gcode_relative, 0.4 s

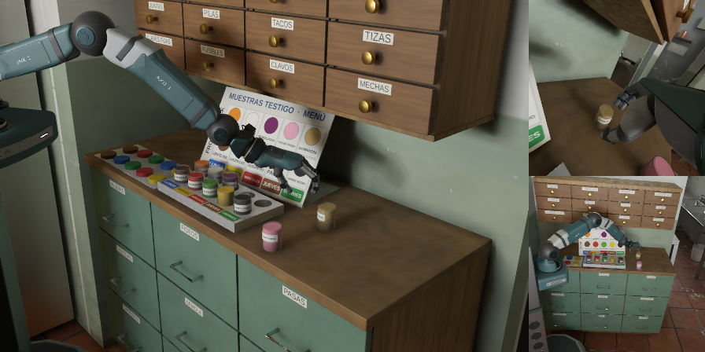R 825 175 955, 32 32 -89, 95 -16 28, 53, tips 15 13 124, 21 81 125, 4 81 125. Base. Camera 1117 -1047 1500, -28 88 -38, 95 30 0

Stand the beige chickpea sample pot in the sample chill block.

G91 G1 X27.4 Y2.7 Z-6.9 A12.9 B3.6 C-8.7 S53.3
